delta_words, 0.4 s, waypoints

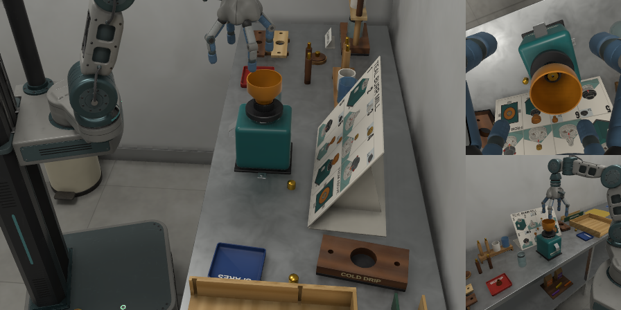R -2 709 1269, 1 100 0, 94 -1 34, 130, tips 0 -74 157, 74 0 158, 0 74 158, -74 0 157. Base. Camera 1057, -2 64 77, 100 3 0

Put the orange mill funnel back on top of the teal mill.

R left 51 up 15 away 1 tipaway 0 open 1t500500500i501500500m500501500r500500500 B500500500
